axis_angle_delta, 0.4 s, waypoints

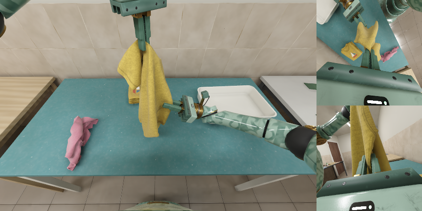R 459 -31 279, 0 94 35, 100 0 0, 14. L 460 36 506, 1 -1 -100, -65 76 -1, 3. Base. Head 0 49. Camera 127 0 644, 66 0 -75, 0 -100 0

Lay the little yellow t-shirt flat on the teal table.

right position: 0.0 0.0 0.0; rotation: -0.72 0.69 -0.09 0.1; gripper: 4.1
left position: 0.0 0.0 0.0; gripper: 0.1
base: 0.0 0.0 -0.1
head: -0.1 0.0
